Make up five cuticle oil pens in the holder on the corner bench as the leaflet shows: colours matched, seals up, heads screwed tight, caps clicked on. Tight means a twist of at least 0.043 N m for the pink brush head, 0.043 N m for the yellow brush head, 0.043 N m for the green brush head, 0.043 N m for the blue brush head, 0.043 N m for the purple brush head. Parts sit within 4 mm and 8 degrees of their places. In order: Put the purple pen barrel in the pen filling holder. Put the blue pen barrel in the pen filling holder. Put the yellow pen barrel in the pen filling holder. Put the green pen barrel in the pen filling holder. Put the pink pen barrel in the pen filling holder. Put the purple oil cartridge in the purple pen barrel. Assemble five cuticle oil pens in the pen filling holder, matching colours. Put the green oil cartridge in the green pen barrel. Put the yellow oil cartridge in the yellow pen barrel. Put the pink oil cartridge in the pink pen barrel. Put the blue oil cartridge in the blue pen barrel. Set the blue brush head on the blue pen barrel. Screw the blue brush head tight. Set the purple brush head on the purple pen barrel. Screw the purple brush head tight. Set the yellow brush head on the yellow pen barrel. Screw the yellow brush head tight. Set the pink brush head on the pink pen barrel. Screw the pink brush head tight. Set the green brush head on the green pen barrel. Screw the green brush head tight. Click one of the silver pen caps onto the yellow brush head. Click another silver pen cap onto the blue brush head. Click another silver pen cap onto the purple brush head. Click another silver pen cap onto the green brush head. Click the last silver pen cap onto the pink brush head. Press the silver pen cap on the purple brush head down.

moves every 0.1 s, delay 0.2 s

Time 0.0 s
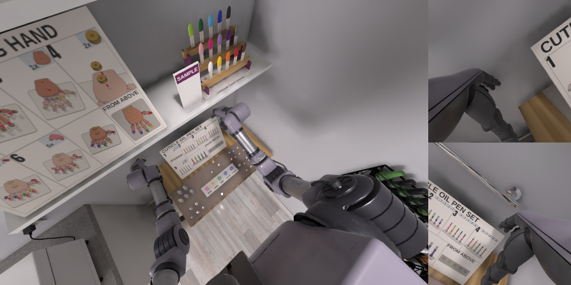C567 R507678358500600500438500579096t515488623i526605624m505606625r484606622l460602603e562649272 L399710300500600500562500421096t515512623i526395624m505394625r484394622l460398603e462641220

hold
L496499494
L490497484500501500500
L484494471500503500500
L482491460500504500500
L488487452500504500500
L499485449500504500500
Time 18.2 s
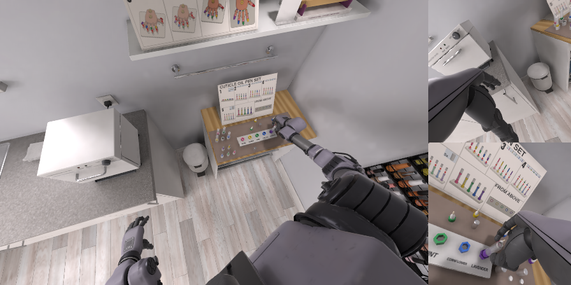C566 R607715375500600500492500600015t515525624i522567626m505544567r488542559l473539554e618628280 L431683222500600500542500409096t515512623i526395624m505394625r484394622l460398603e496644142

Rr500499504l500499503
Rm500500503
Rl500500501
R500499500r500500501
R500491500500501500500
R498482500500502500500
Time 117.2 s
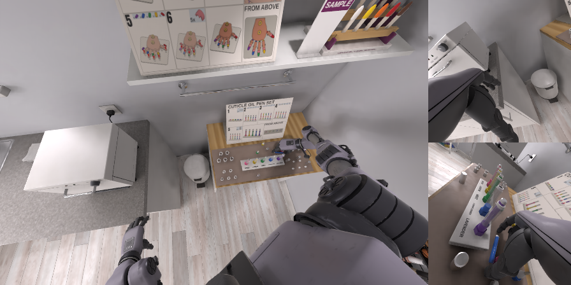C566 R613735335497600500402497520050t515502624i524590626m505544574r489540566l473538559e609628288 L427684223500600500540500409096t515512623i526395624m505394625r484394622l460398603e490646143

R500502500
hold
R500502500
Re489501510
R499501500e487500512
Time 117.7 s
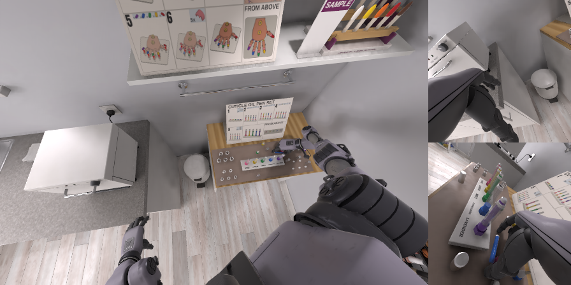C566 R613736335497600501402497521050t515502624i524590626m505544574r489540566l473538559e608628290 L427684223500600500540500409096t515512623i526395624m505394625r484394622l460398603e490646143

R499500499t499500500e503500497
Re509500492
hold
Rt500501500
R500500500
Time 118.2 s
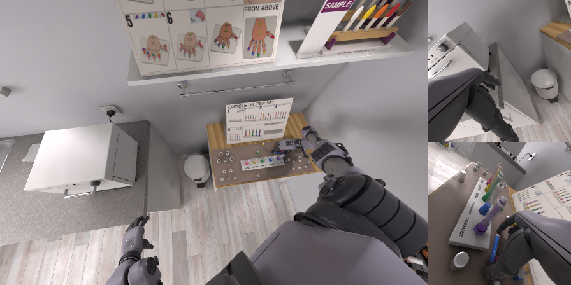C566 R613736335498600500402498521050t515502624i524590626m505544574r489540566l473538559e606628291 L427684223500600500540500409096t515512623i526395624m505394625r484394622l460398603e490646143

Re500500500
hold
hold
R499500500t500503500i500498500
Rt500505500i500496500
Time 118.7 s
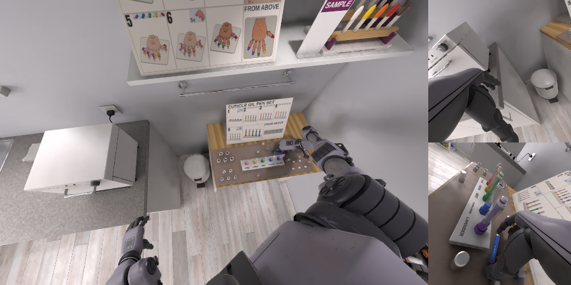C566 R613736335498600500402498521050t515502624i524590626m505544574r489540566l473538559e606628291 L427684223500600500540500409096t515512623i526395624m505394625r484394622l460398603e490646143

hold
R499500500t500505500i500496500
Rt500505500i500496500
Rt500505500i500496500
Ri500496500
Rt500504500i500496500
